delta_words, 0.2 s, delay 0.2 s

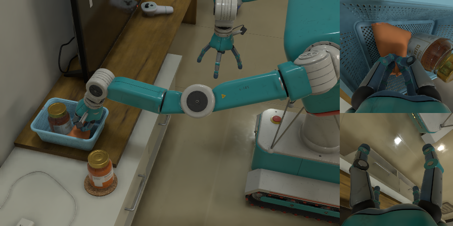R 183 922 1219, 0 100 0, -25 0 -97, 126, tips 0 -73 123, 72 0 123, 0 72 123, -72 0 123. L -274 998 979, -39 92 10, -82 -29 -50, 0, tips 0 3 122, 7 0 126, 0 -10 120, -8 0 121. Camera 1440, 1 69 72, 100 -1 0

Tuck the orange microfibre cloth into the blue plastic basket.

L right 0 tipaway 0 open 25t500520501i515500497m500487503r485500502
